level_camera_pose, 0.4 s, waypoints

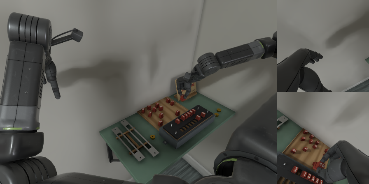R 223 487 696, 8 100 -3, -57 7 82, 2, tips 15 35 124, 16 60 125, 7 45 63, -10 42 56, -22 41 51. L -279 291 464, 0 100 0, 61 0 -79, 96, tips 15 12 123, 21 -106 124, 4 -106 125, -13 -107 122, -28 -104 102. Base. Camera 704, 0 56 83, 100 0 0
R556622424508600497443507582002t500500500i500500500m500500500r500500500l500500500 L430573366500600500561500421096t500500500i500500500m500500500r500500500l500500500 B500500500

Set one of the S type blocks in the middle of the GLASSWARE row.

R565625421507599486521512597001t501513496i502487496r500501499l500501500
